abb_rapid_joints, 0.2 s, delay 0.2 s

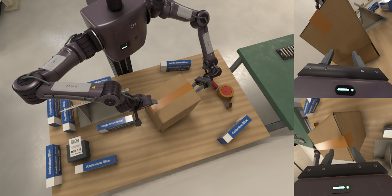R joints 124 60 -117 116 -52 29 2, 465 -127 345, 8 54 -84, -41 -75 -52, 60. L joints 61 52 -107 62 25 77 26, 518 200 164, -2 -99 -10, -70 9 -71, 60. Torso joints 809. Base. Camera 673 -290 1069, -31 22 -92, 63 78 -3
T_ROB_R: MoveAbsJ [124.1,59.6,-116.5,116.1,-52.4,28.8,1.9], vmax, fine, tool0;
T_ROB_R: g_MoveTo 59.9;
T_ROB_L: MoveAbsJ [61.1,51.6,-107.1,62.0,24.7,76.8,26.5], vmax, fine, tool0;
T_ROB_L: g_MoveTo 60.1;
Set_torso [809.2];
Set_base [0.0,0.0,0.0];

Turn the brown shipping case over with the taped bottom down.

T_ROB_R: MoveAbsJ [101.6,78.0,-121.1,109.6,-23.1,39.3,-1.4], vmax, fine, tool0;
T_ROB_L: MoveAbsJ [60.9,51.4,-106.9,61.6,24.6,77.0,26.5], vmax, fine, tool0;
Set_base [0.0,0.1,0.0];
